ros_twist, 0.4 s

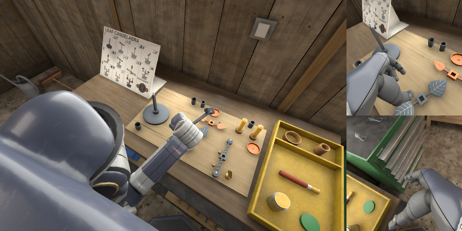R 288 -406 204, 51 47 -72, 33 -88 -34, 96, tips 15 -12 123, 21 106 124, 4 106 125, -13 107 122, -28 104 102. L 434 264 104, 40 -12 -91, -27 -96 1, 27, tips 15 -18 124, 15 -76 125, 7 -44 74, -10 -40 66, -21 -39 59. Base. Head 41 51. Camera 89 49 690, 47 41 -78, 66 -75 0

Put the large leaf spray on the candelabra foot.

right_twist: {linear: {x: 0.000, y: -0.001, z: 0.000}, angular: {x: 0.00, y: 0.00, z: 0.00}}
right_gripper: {position: 0.096}
right_thumb: {thumb_x: 0.000, thumb_y: 0.000, thumb_z: 0.000}
right_index: {index_x: 0.000, index_y: 0.000, index_z: 0.000}
right_middle: {middle_x: 0.000, middle_y: 0.000, middle_z: 0.000}
right_ring: {ring_x: 0.000, ring_y: 0.000, ring_z: 0.000}
right_little: {little_x: 0.000, little_y: 0.000, little_z: 0.000}
left_twist: {linear: {x: -0.014, y: -0.081, z: -0.084}, angular: {x: 0.01, y: -0.01, z: 0.44}}
left_gripper: {position: 0.028}
left_thumb: {thumb_x: 0.000, thumb_y: 0.000, thumb_z: 0.000}
left_index: {index_x: 0.000, index_y: 0.000, index_z: 0.000}
left_middle: {middle_x: 0.000, middle_y: 0.000, middle_z: 0.000}
left_ring: {ring_x: 0.000, ring_y: 0.000, ring_z: 0.000}
left_little: {little_x: 0.000, little_y: 0.000, little_z: 0.000}
cmd_vel: {linear: {x: 0.000, y: 0.000}, angular: {z: 0.000}}
head: {pan: 0.00, tilt: 0.00}
